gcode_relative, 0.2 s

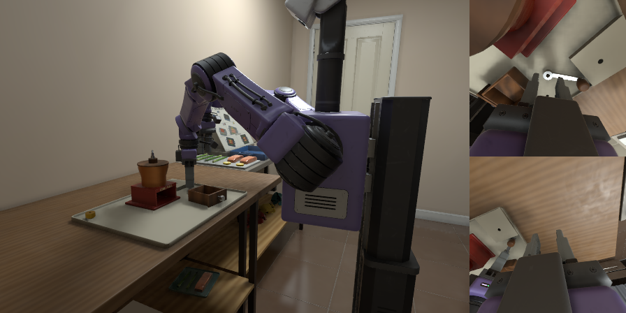R 544 -301 127, 0 0 -100, -30 -96 0, 35. L 498 -86 47, 0 0 -100, 46 -89 0, 36. Base. Camera 20 779 324, 33 -92 -18, -94 -34 1

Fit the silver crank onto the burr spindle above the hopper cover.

T2 G91 G1 X0.7 Y-0.3 Z-13.5
